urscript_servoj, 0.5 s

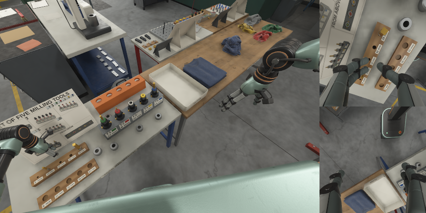R joints -17 117 122 -77 61 123, 394 -395 420, 0 0 -100, 0 100 0, 126, tips 0 -75 146, 12 74 147, -12 74 147. L joints 1 44 81 44 -84 46, 416 513 156, 1 1 -100, -62 -78 -1, 18, tips 0 18 146, 12 -17 147, -12 -17 146. Torso joints 924. Base. Camera 124 -11 875, 56 -9 -82, -16 -99 0
servoj([-0.3053, 2.0364, 2.1358, -1.3382, 1.0650, 2.1482]) # right
rq_move(0) # right
set_thumb([0.000, -0.075, 0.146]) # right
set_index([0.012, 0.074, 0.147]) # right
set_middle([-0.012, 0.074, 0.147]) # right
servoj([0.0153, 0.7618, 1.4211, 0.7614, -1.4640, 0.7948]) # left
rq_move(219) # left
set_thumb([0.000, 0.018, 0.146]) # left
set_index([0.012, -0.017, 0.147]) # left
set_middle([-0.012, -0.017, 0.146]) # left
set_torso([0.924])
set_base([0.000, 0.000, 0.0000])

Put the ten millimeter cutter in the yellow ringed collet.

servoj([-0.3076, 2.0396, 2.1346, -1.3363, 1.0625, 2.1472]) # right
servoj([-0.0649, 0.8745, 1.2084, 0.9249, -1.2659, 0.6100]) # left
set_thumb([0.000, 0.017, 0.145]) # left
set_middle([-0.012, -0.016, 0.147]) # left
set_base([0.000, 0.000, 0.0002])
